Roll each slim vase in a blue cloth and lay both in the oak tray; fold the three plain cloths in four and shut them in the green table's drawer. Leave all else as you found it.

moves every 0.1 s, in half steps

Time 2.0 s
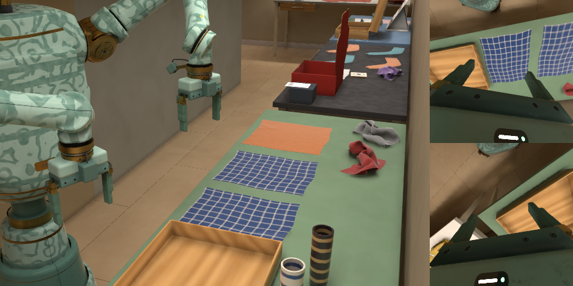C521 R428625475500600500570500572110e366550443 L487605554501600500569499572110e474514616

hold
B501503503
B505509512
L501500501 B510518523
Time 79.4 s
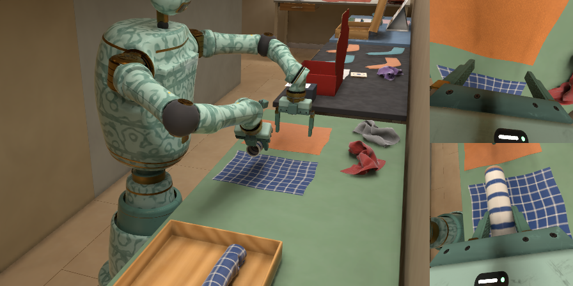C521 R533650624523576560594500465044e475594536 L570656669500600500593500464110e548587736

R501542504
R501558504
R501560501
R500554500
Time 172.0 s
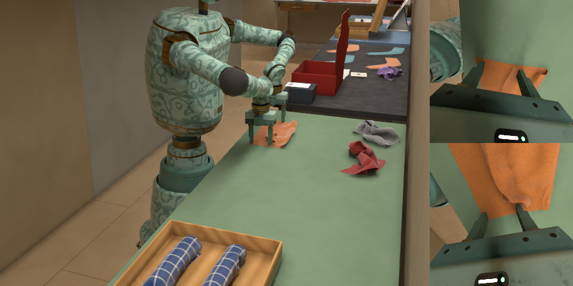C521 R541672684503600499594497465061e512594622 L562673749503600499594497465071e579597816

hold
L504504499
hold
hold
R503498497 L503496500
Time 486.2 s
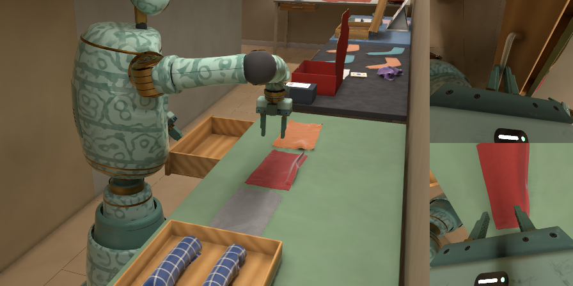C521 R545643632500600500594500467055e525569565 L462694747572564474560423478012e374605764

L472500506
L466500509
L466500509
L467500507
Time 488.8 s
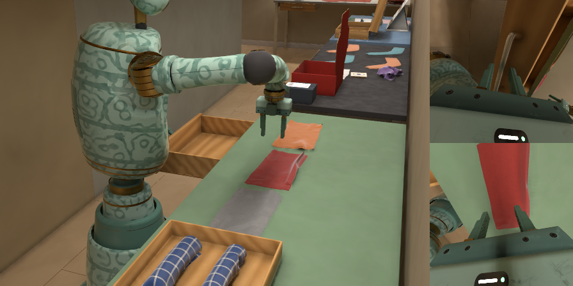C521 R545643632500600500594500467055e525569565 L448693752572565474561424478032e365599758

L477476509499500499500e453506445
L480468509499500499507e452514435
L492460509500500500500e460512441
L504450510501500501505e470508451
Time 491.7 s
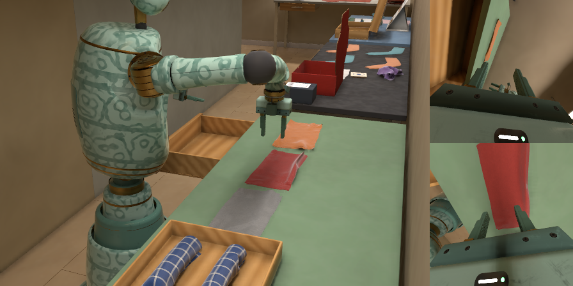C521 R545643632500600500594500467055e526569565 L489638748595514472518403513056e367623745

L586430490462486468500e564550521
L583434493460488475500e569546521
L585438491458488480500e576542525
L585446488456490487500e582536528
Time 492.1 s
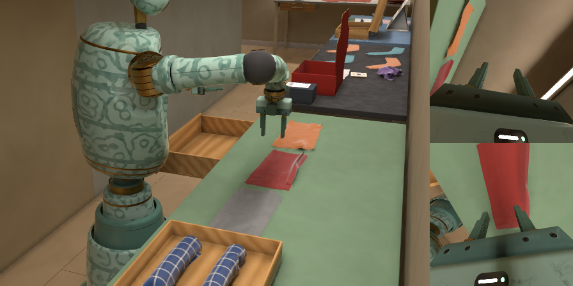C521 R545643632500600500594500467055e525569565 L508624746597488481497409541056e382632750

L585458483456494496500
L583468476459496504500
L579480466465500513500e591508531
L578492456469504520500
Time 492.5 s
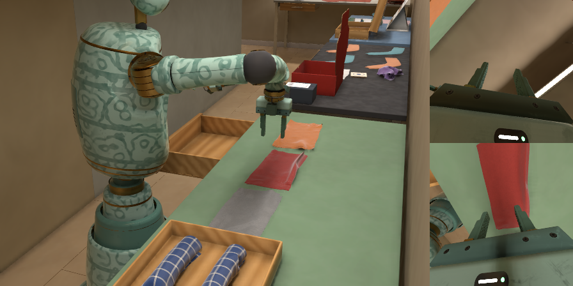C521 R545643632500600500594500467055e526569565 L526617741598485489496425566056e401637757

L573506443473508530500e595490532
L563516436480510537500e592476535
L549526431492514542500e586466535
L534536429499516547500e581458535
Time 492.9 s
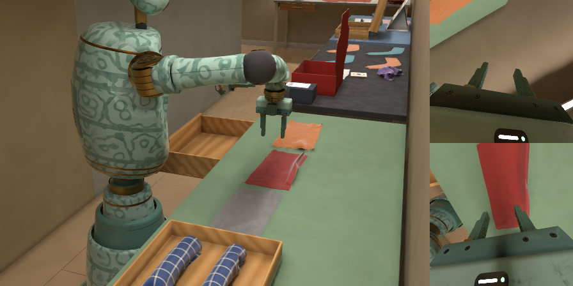C521 R545643632500600500594500467055e525569565 L540620729598507484517437576056e420633763

L518544433506518551500e576450534
L503550441513520552500e569444532
L486552452517522554500e562438531
L470552465521522552500e555436530
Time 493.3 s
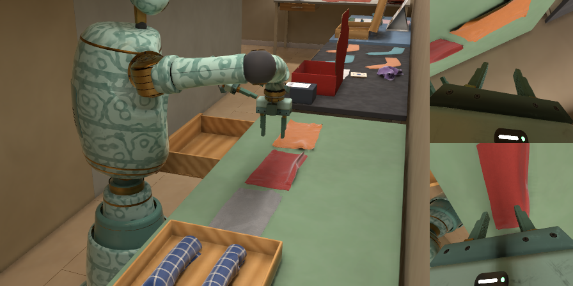C521 R545643632500600500594500467055e525569565 L541631717586543473548444568056e435623770

L458550480527520552500e548434525
L449546494528520551500e541434521
L442538507530520549500e535434518
L436532519530518547500e527438515
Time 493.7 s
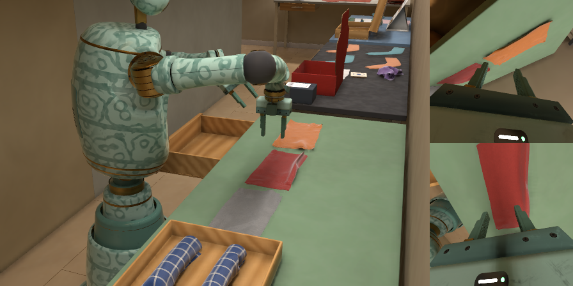C521 R545643632500600500594500467055e526569565 L531640715561575475575456549056e444609774

L434522527530518544500e520438514
L435514531527516541500e516440513
L436508536524514538500e511446508
L439502538521514535500e507452507
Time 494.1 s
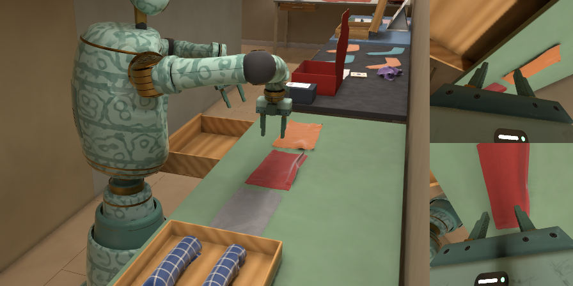C521 R545643632500600500594500467055e525569565 L518644721533593486590473533056e446597777

L444496537518514532500e504456507
L448492535517512528500e500462506
L455490531514510525500e503464503
L462490527511508523500
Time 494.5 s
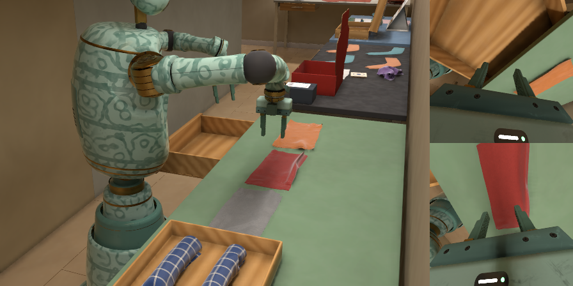C521 R545643632500600500594500467055e525569565 L506643728512599495597490522056e446589779

L469490523510506518500
L475490517507504513500
L482492513504504510500
L490496507503502506500
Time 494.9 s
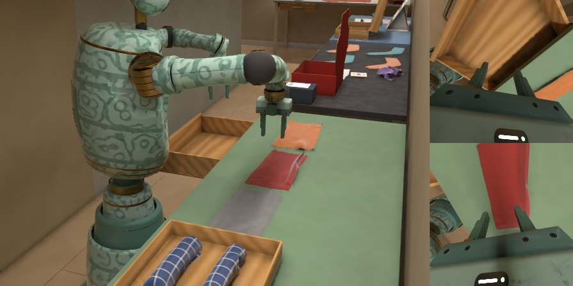C521 R545643632500600500594500467055e526569565 L501641732501600499598499518056e446586779

L496498501
hold
hold
R504498499500508500500 L503500483500494500500e514492494
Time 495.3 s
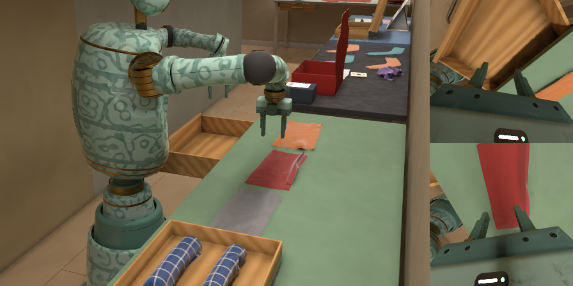C521 R545643632500600500594500467055e526569565 L500641732500600500598500518056e446585779

R510500496499518501500 L508502466499490499500
R513500493499524501500 L513500453499486499500
R514500494499528501500 L513502448497482500500
R517498494499530501500 L515500442497480500500
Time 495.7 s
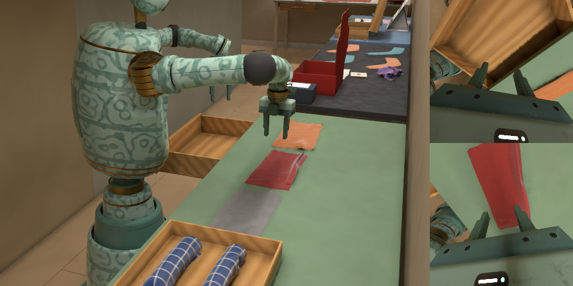C521 R548643631499600499587500451055e526570565 L503641723501600499596500528056e453584776

R517500494497532503500 L515500439497480497500
R518500493497534503500 L515502433497480497500
R520498491499536501500 L517502429496478499500
R520498491499538501500 L520502426496476499500
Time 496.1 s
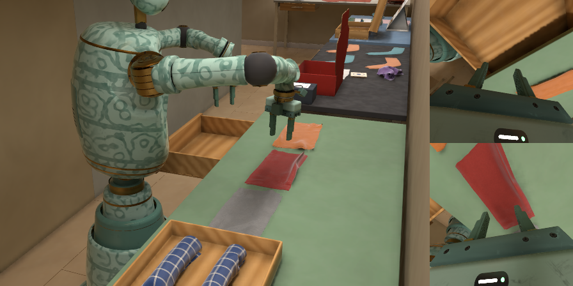C521 R552643630497600498572501431055e526571566 L507642709502600497590499543056e465584769

R520500491497538503500 L520500426496476499500
R518500493497538503500 L518502425497476497500
R520498494499538501500 L520502426497476497500
R520498494499536501500 L520502426496476499500
